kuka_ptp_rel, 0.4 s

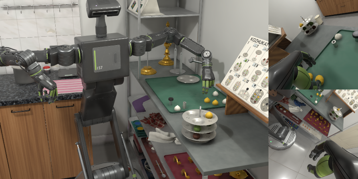R joints 74 100 -61 122 118 -84 -50, 277 -378 224, -7 -22 -97, 26 94 -23, 18, tips 15 31 124, 23 63 126, 6 63 125, -10 40 66, -21 39 60. L joints 79 116 -102 90 137 -53 -79, 241 585 88, 3 -3 -100, -86 50 -4, 48, tips 15 -15 124, 24 -78 125, 6 -79 125, -10 -40 66, -21 -39 59. Torso joints 458. Base. Camera 1650 -538 800, -84 38 -37, 42 91 -1

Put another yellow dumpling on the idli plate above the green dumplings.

R: GRIP(17.5)
L: PTP_REL {A1 1.20, A2 -1.68, A3 -2.23, A4 -4.64, A5 1.78, A6 -0.61, A7 -2.19}
